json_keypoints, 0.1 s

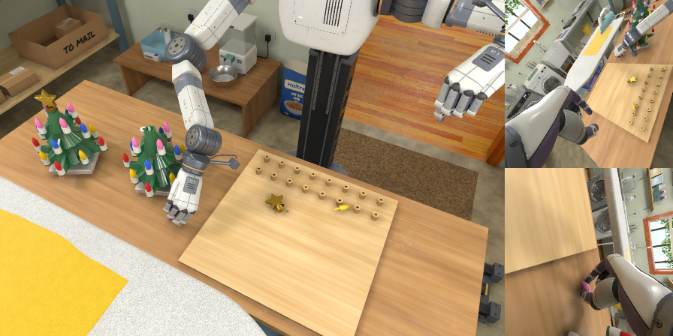R 715 -138 15, 26 -43 -87, 85 52 0, 6, tips 15 32 124, 15 63 126, 7 44 75, -10 40 66, -21 39 60. L 459 381 383, 0 0 -100, -82 57 0, 10, tips 15 -29 124, 16 -65 125, 7 -43 74, -10 -40 66, -21 -39 59. Base. Camera 1127 301 843, -59 -31 -74, -46 89 0
{"right": {"points": [683.6, -86.9, 118.6, 703.7, -144.9, 14.6, 725.9, -131.3, 14.6], "thumb": [15.0, 32.3, 124.2], "index": [15.1, 63.0, 125.7], "middle": [6.5, 43.9, 74.6], "ring": [-9.7, 39.9, 66.0], "little": [-21.4, 38.8, 59.7]}, "left": {"points": [459.0, 380.7, 502.9, 446.5, 389.3, 382.9, 471.7, 372.1, 382.9], "thumb": [15.2, -28.7, 123.8], "index": [15.6, -65.1, 125.4], "middle": [6.6, -43.2, 73.9], "ring": [-9.8, -40.3, 65.8], "little": [-21.4, -38.7, 59.3]}, "base": [0.0, 0.0, 0.000]}

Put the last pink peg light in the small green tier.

{"right": {"points": [683.5, -88.0, 116.5, 705.8, -144.6, 12.6, 722.9, -134.2, 12.5], "thumb": [18.0, 60.5, 111.6], "index": [20.7, 34.1, 112.0], "middle": [6.5, 43.9, 71.6], "ring": [-9.7, 40.4, 63.5], "little": [-21.0, 39.3, 57.2]}, "left": {"points": [459.3, 380.5, 503.0, 446.7, 389.2, 382.9, 472.1, 371.8, 383.0], "thumb": [15.3, -29.2, 123.8], "index": [15.5, -64.5, 125.3], "middle": [6.6, -43.4, 73.8], "ring": [-9.9, -40.4, 65.2], "little": [-21.2, -38.6, 59.3]}, "base": [0.0, -0.1, 0.000]}
